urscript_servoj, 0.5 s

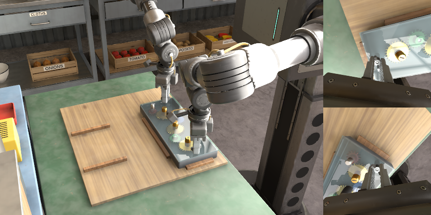R joints 89 25 -117 122 -66 -15 42, 393 -181 63, 0 0 -100, -61 -79 0, 14. L joints 88 17 -116 119 -67 -14 -13, 397 136 62, 0 0 -100, -37 -93 0, 14. Torso joints 740. Base. Camera 773 912 791, -26 -79 -56, -95 31 0
servoj([1.5520, 0.4295, -2.0489, 2.1333, -1.1571, -0.2672, 0.7362]) # right
rq_move(222) # right
servoj([1.5435, 0.3002, -2.0260, 2.0719, -1.1699, -0.2418, -0.2225]) # left
rq_move(222) # left
set_torso([0.740])
set_base([0.000, 0.000, 0.0000])

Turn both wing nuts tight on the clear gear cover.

servoj([1.5386, 0.4356, -2.0280, 2.1316, -1.1762, -0.2702, 1.0319]) # right
rq_move(255) # right
servoj([1.5494, 0.3027, -2.0367, 2.0760, -1.1578, -0.2427, -0.5295]) # left
rq_move(255) # left
set_base([0.000, 0.000, 0.0001])
